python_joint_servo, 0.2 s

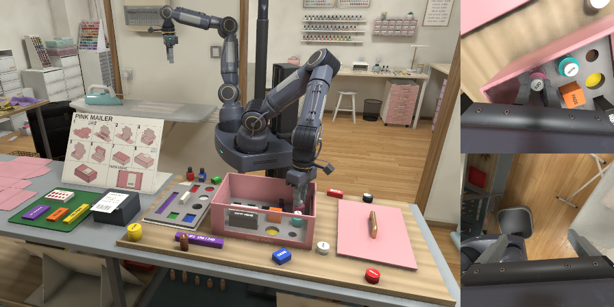R joints 26 -3 24 78 -19 103 -6, 344 -343 434, 0 0 -100, 0 -100 0, 110. L joints -30 -36 -100 106 -51 54 68, 44 591 81, 0 0 -100, 87 49 0, 22. Torso joints 564. Base. Camera 520 1418 655, -25 -88 -40, -96 27 0
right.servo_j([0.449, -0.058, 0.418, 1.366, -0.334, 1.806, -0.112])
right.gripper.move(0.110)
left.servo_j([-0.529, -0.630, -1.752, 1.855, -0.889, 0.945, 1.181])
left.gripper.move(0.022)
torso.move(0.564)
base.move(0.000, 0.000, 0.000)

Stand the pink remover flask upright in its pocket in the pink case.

left.servo_j([-0.540, -0.635, -1.764, 1.855, -0.898, 0.939, 1.187])
left.gripper.move(0.000)
